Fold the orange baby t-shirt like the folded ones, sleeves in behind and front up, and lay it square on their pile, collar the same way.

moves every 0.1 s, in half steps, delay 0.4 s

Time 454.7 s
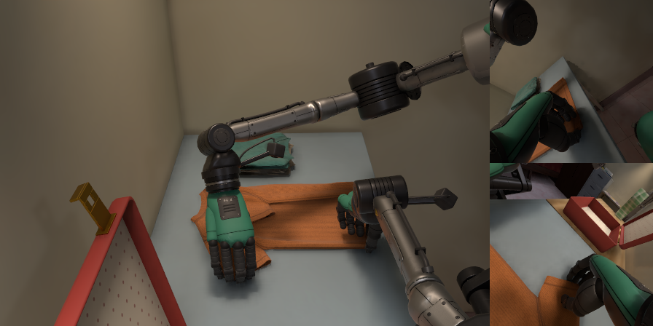C532 R491654413500600504520503402031t515524624i521569625m504570625r487570622l472572610e557600469 L548653426500600509494509401024t515472624i521434626m504433626r488432622l472430610e550600315

Rt500505499i500496499r500497500l500497500 Lt500499500i500501500r500502500l500501500
R500500500m500498500r500496500l500496500 Lt500498499i500502500m500502500l500502500
Rt499496502i500500501 Lr500502500
R500500500t500501500i500498500m500498500l500498500 Lt501493498i500504499m500503500
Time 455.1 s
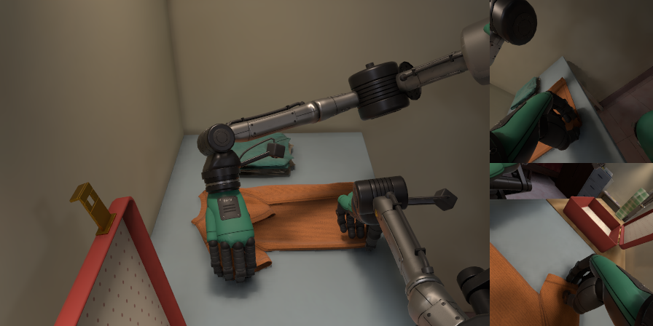C532 R491654413500600504520503402015t516535622i521563624m504567625r487565622l473566610e557600469 L547654426500600508494508401013t516465623i521439625m504436625r488440622l472438610e550600315

Rt500501500r500498500l500498500 Lt501490497i500506498m500504499l500501500
Rt501508498i500495499m500496500r500498500l500498500 Lt502484494i499510496m500505498r500501500
Rr500498500 Lt501486494i499509497m500505498r500502500l500502500
Rt501514494i499492497m500495499r500498500l500498500 Lt502482491i499512495m500505498
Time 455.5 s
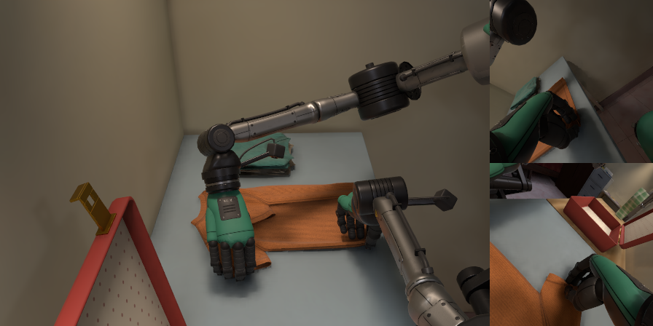C532 R491655414500600504520503402006t516540621i521559624m504563624r487560622l473562610e557600469 L548654426500600509494509401008t516463622i521441625m504438625r488442622l472440610e550600315

Rt501514494i499491497m500495499r500497500l500497500 Lt502481491i500513495m500505499
Rt502517492i499488496m500495499 Lt503480491i500514495m500505499r500501500l500501500
Rt502518492m500496499 Lt503480490r500502500l500502500
Rt503520490i500485494m500495498r500498500l500498500 Lt503480490i498516494m501506498
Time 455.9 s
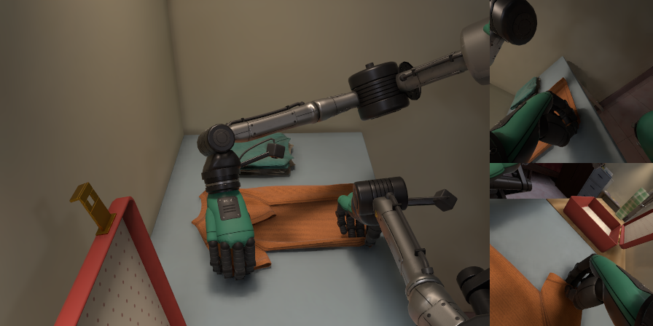C532 R491655414500600504520503402000t516543621i521557624m504560624r487558622l472560610e557600469 L547654426500600509494509401000t516457621i520443624m504443623r488444622l472441610e550600315

Rt503521490i500484494r500498500 Lt503479490r500502500l500502500
Rt503521489m501495498r500498500l500498500 Li499516494r500502500
Rr500498500 Lt504478489i500517493m500506497l500502500
Rt503520489i497483493m501495498l500498500 Lm500507497
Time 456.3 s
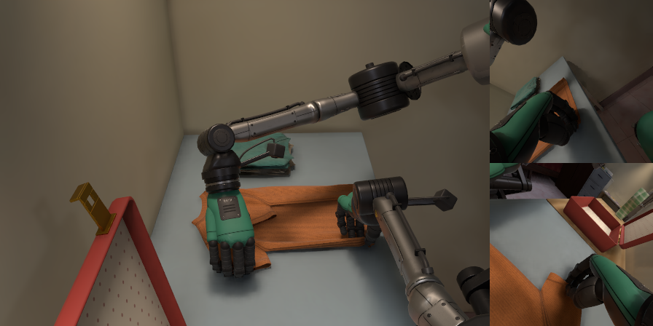C532 R491655414500600504520503402000t516545621i520557624m504555623r487555622l472557610e557600469 L547654426500600509494509401000t516455621i522443624m504445624r488446622l472444610e550600315

Lr500501500
hold
Rt503521489 Li498517493
hold
R500500500 L500498500
R500496500 L499494498t504478489i500518493
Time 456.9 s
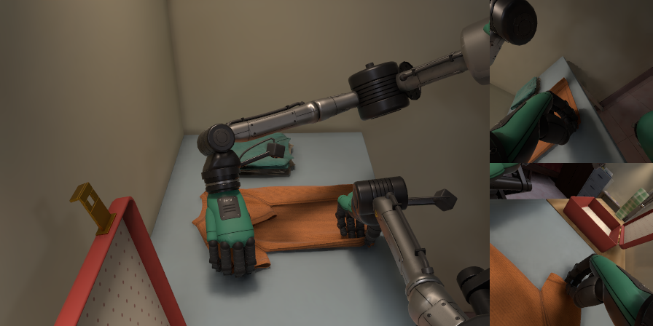C532 R491654414500600504520503402000t516546621i522557625m505554623r487552622l472553610e557600469 L547654426500600509494509401000t516455621i522443625m504445624r488449622l472447610e550600315

R499490498 L499490496
R499486496 L499488496497500500500r500501500l501501500
R499486493i498482493 L499488493t503477488m500508497
R501488492 L501490492497500500500
R500488487r500499500 L500492484i498518492l500501500
